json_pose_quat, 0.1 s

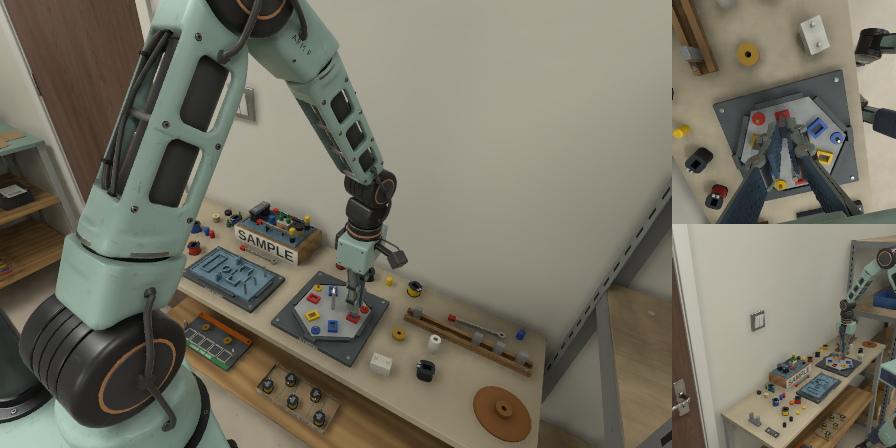R 439 69 914, 0 0 -100, -93 -37 1, 9. Base. Camera 58 -297 1467, 54 63 -56, 78 -62 6
{"arm": {"position": [0.439, 0.069, 0.914], "rotation": [0.002, 0.828, -0.560, -0.001], "gripper": 0.009}, "base": [0.000, 0.000, 0.000]}

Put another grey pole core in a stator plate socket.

{"arm": {"position": [0.439, 0.069, 0.912], "gripper": 0.000}}
